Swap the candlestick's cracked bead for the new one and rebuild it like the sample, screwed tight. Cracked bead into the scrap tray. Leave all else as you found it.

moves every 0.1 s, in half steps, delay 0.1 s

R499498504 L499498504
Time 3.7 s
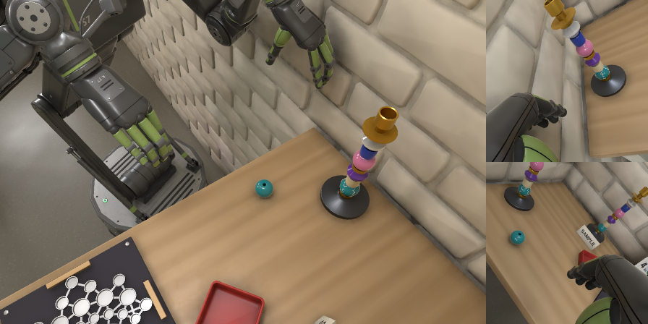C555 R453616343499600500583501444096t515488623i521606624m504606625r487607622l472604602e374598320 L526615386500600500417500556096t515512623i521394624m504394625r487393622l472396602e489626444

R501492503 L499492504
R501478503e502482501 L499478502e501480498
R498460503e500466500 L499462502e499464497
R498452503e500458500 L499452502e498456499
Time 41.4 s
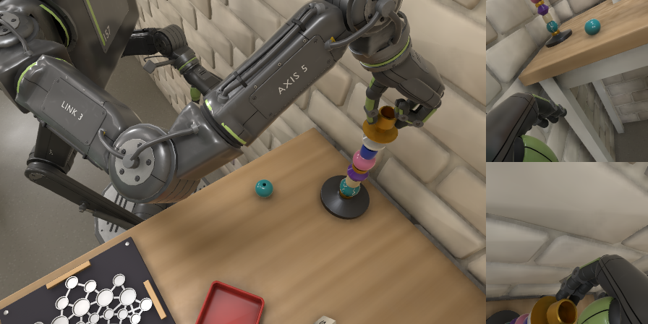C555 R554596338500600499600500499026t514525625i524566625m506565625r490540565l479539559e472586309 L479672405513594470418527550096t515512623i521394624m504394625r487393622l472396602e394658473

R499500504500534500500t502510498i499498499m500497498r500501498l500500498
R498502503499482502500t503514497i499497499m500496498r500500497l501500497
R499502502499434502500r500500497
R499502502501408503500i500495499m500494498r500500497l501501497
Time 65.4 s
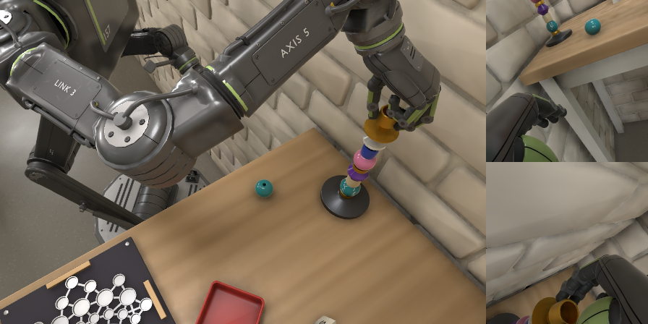C555 R555596339501600500593499464023t514526624i523564625m506565625r490540564l479539558e472575309 L479672405513594470418527550096t515512623i521394624m504394625r487393622l472396602e394658473

R499502502502402501500
R499500502502398501500t500512497i500495499m500496499r500500497l501500498
R501500503502398501500m500497499r500501497l500500498
R501500503502398501500
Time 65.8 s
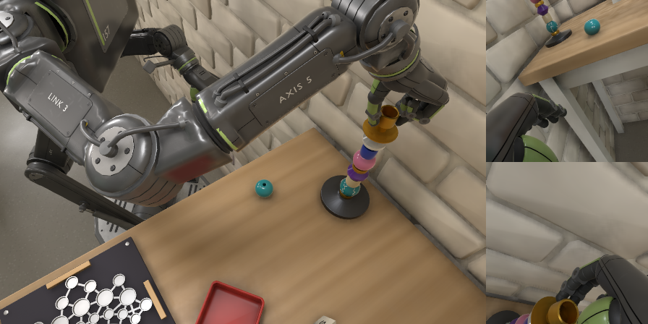C555 R555596339500600500597500524023t516526624i524564625m506564624r490540561l479540555e469579305 L479672405513594470418527550096t515512623i521394624m504394625r487393622l472396602e394658473

R501502503502404501500t499512497r500501497l500500498
R501502503502412501500t499511498l500500498
R499500502502438501500t499505499i499498499m500499499r500500499l500500499
R499496502t500499500i500501500m500501500r500500502l500500501
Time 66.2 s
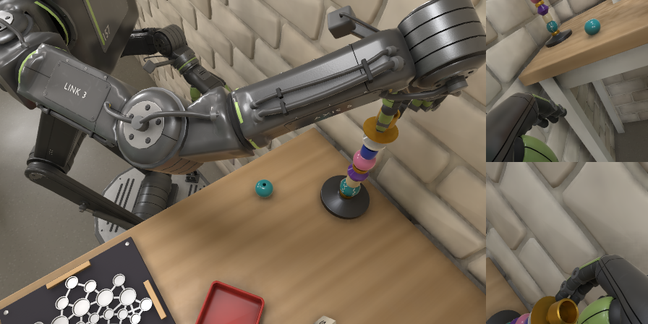C555 R555596339500600499554501584023t516526624i524564625m506564624r490541557l478540552e476578314 L479672405513594470418527550096t515512623i521394624m504394625r487393622l472396602e394658473

R500496500500518500500t500497500i500503500m500503500
R499496502501556498500t500496500i500504500m500504500r500500501e465520448
R496496502501580498500t499494500i500508500m500507501r500500502l500500502
R495494504501592498500t499496500m500506501
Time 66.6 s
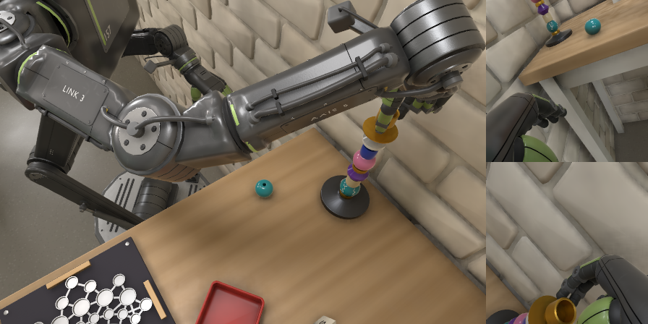C555 R555596338500600499571501570031t516522625i524568625m506568624r490541559l478540553e474578312 L479672405513594470418527550096t515512623i521394624m504394625r487393622l472396602e394658473

R496494507501598498500t499507500i500496500m500497501r500499507l501499506
R498496506500600500500t499508500i500490500m500496500
R501498506498600499500t500507500i500493500m500495500
R501498506499600497500t500501500i500495500m500495500e517476521
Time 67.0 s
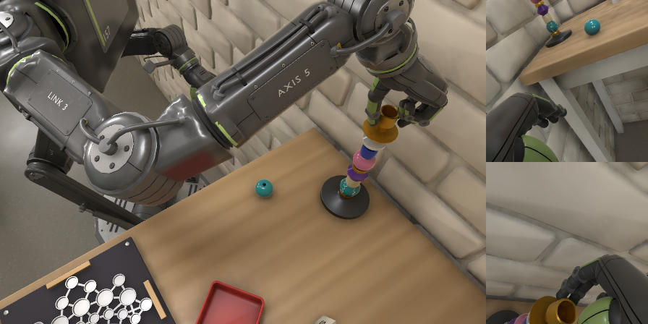C555 R555596338500600500600500504027t514525625i524566625m506567625r490540566l479539559e469578305 L479672405513594470418527550096t515512623i521394624m504394625r487393622l472396602e394658473

R499498504501584498500i499500500
R499498504500546500500t502507498i499498499m500500499r500500499l500500499
R501502503t502512498i499496499m500500499r500500497l500500498
R499500502t502515497i499495499m500498499l501500497
